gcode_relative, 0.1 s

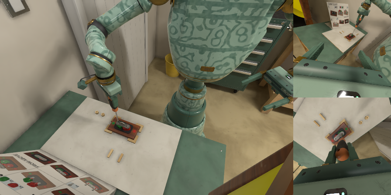R 345 -390 226, -1 0 -100, -66 -75 1, 33. L 302 144 306, 34 -86 -39, -92 -38 5, 110. Base. Camera 725 -185 709, -65 -11 -75, -15 99 -1

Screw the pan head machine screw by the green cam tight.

T1 G91 G1 X0.1 Y0.5 Z0.0 A-0.3 B-0.1 C-12.8 S23.8
